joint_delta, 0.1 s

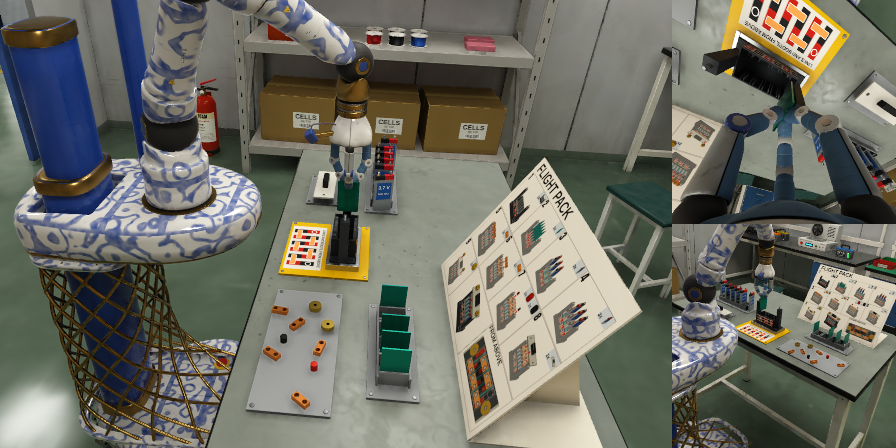R joints -123 -25 -110 120 -30 55 -59, 432 11 153, 1 -2 -100, 3 100 -1, 0, tips 0 -8 147, 5 5 146, -6 5 146. Torso joints 528. Base. Camera 440 -977 658, -3 85 -53, 100 6 4

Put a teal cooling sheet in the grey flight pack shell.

R494494494498493504498508t500516490i482489486m518489486 B500500500
